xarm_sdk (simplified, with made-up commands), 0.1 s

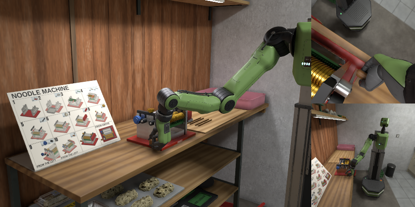R 544 -443 41, 8 -81 -58, -9 57 -82, 6, tips 15 38 123, 24 60 125, 6 57 124, -10 43 57. Base. Camera 1337 456 469, -65 -72 -22, -74 67 0
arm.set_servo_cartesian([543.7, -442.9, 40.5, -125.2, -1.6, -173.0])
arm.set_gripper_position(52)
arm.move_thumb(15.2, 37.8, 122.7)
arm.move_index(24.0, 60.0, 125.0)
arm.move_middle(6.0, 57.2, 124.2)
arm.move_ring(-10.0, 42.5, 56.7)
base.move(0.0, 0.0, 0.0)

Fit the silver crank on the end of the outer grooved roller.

arm.set_servo_cartesian([544.6, -446.5, 41.3, -125.2, -1.6, -172.9])
arm.set_gripper_position(0)
arm.move_thumb(15.2, 39.0, 121.8)
arm.move_index(23.1, 54.9, 123.8)
arm.move_middle(6.0, 55.2, 124.2)
arm.move_ring(-10.0, 42.4, 56.9)
